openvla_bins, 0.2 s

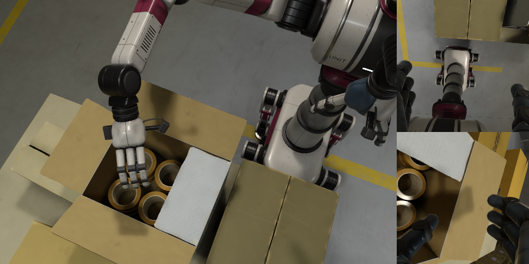R -152 103 841, 10 93 36, 10 35 -93, 65, tips 0 -43 145, 23 41 146, 0 41 146, -23 41 146. L 331 -25 752, -1 39 92, -93 -35 14, 126, tips 0 76 145, 23 -74 147, 0 -74 147, -23 -74 147. Camera 1196, 0 -39 -92

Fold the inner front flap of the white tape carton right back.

147 136 129 126 116 102 133 128 128 128 128 128 128 128 128 128 128 128 128 128 128 128 128 128 128 255 128 128 128 128 128 128 128 128 128 128 128 128
